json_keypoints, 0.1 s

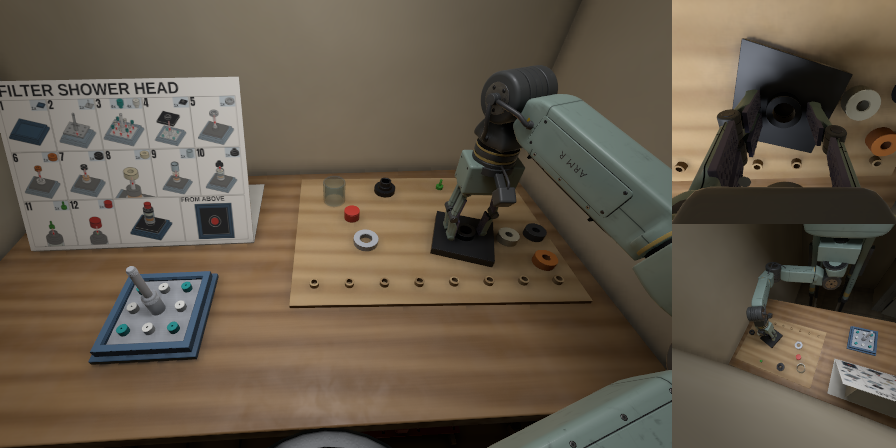R 663 -271 46, 0 0 -100, -8 -100 0, 48. Base. Head -3 43. Camera 238 -4 465, 72 -4 -69, -5 -100 0
{"arm": {"points": [662.5, -271.3, 165.9, 665.4, -237.3, 45.9, 660.1, -305.6, 46.0]}, "base": [0.0, 0.0, 0.000], "head": [-0.050, 0.759]}

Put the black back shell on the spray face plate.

{"arm": {"points": [662.4, -271.4, 163.9, 665.4, -237.3, 43.9, 660.1, -305.6, 43.9]}, "base": [-0.1, 0.0, 0.000]}
